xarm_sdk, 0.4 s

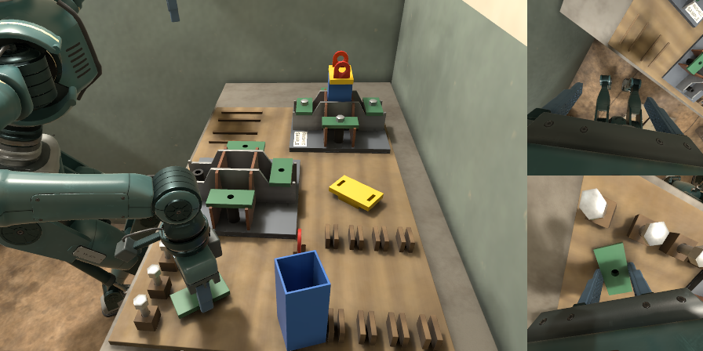R 241 -572 32, 0 -1 -100, -13 99 -1, 43. L 375 76 326, 0 0 -100, -11 -99 0, 110. Base. Camera 227 -968 549, 27 75 -60, 93 -37 -5
right.set_servo_cartesian([241.4, -571.6, 32.2, -179.6, -0.3, -172.7])
right.set_gripper_position(336)
left.set_servo_cartesian([375.5, 75.7, 326.3, -179.9, -0.1, -6.3])
left.set_gripper_position(850)
base.move(0.0, 0.0, 0.0)

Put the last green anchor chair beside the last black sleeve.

right.set_servo_cartesian([252.1, -525.5, 121.3, -179.6, -0.1, -163.7])
right.set_gripper_position(259)
left.set_servo_cartesian([375.2, 76.3, 326.5, -180.0, -0.1, -6.3])
base.move(0.1, -0.1, 0.0)
